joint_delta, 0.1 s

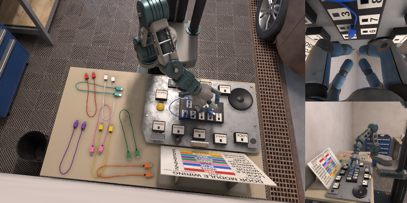R joints 27 -59 3 135 -32 10 -82, 434 267 129, 9 67 -74, -65 61 46, 26, tips 0 -24 156, 21 0 155, 0 21 155, -23 0 155. Torso joints 593. Base. Camera 830 6 1074, -38 -3 -93, -11 99 1

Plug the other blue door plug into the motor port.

R499505514500498496501509t500497502i506500503m500506502r496500502 B500500500
